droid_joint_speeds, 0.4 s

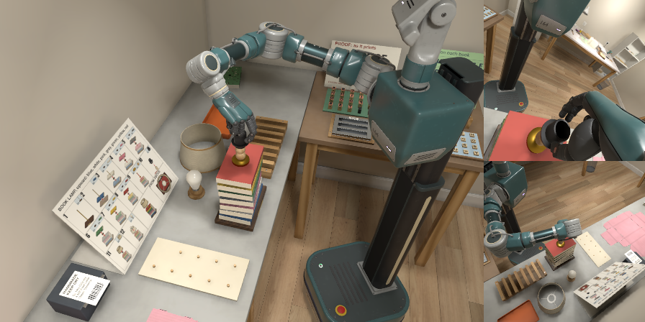R joints 101 42 -90 82 135 -97 -86, 496 -117 336, -1 1 -100, -67 75 1, 42, tips 15 18 124, 24 75 125, 6 75 126, -10 40 66, -22 39 59. Torso joints 713. Base. Camera 690 728 1054, -16 -70 -69, -97 24 -1

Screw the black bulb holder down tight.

[-0.02, -0.03, 0.02, -0.04, 0.00, -0.08, -0.11, 0.56, 0.000, 0.000, 0.000, 0.000, 0.000, 0.000, 0.000, 0.000, 0.000, 0.000, 0.000, 0.000, 0.000, 0.000, 0.000, 0.001, 0.000, 0.000, 0.000]
